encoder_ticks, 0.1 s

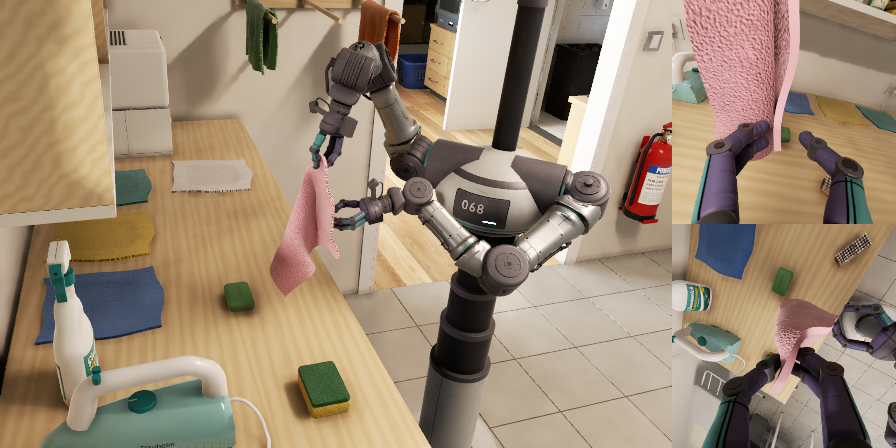R joints 162 23 27 75 -43 -88 -146, 360 -248 324, 21 -21 -96, -93 26 -26, 1, tips 0 -6 96, 8 7 97, -8 6 96. L joints 58 -20 107 98 -2 67 -29, 290 -246 187, 65 -74 -20, -72 -67 15, 24, tips 0 18 96, 8 -17 96, -8 -17 96. Torso joints 333. Camera 1260 206 740, -80 -37 -47, -45 89 6
3888,2307,2350,2906,1554,1045,387,1,0,-6,96,8,7,97,-8,6,96,2713,1826,3262,3160,2030,2814,1719,24,0,18,96,8,-17,96,-8,-17,96,333

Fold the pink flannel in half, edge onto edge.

3888,2306,2351,2904,1554,1043,386,0,0,-4,95,8,5,96,-8,5,96,2728,1812,3259,3111,2034,2783,1730,24,0,18,96,8,-17,96,-8,-17,96,332
